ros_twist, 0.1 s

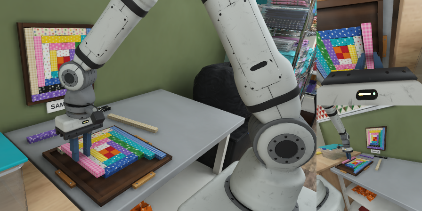R 463 236 52, 0 0 -100, -6 100 0, 24. Base. Camera -43 513 434, 61 -70 -37, -72 -69 9

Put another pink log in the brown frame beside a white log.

twist: {linear: {x: 0.000, y: 0.000, z: -0.050}, angular: {x: 0.00, y: 0.00, z: 0.09}}
gripper: {position: 0.019}
cmd_vel: {linear: {x: 0.000, y: 0.000}, angular: {z: 0.00}}
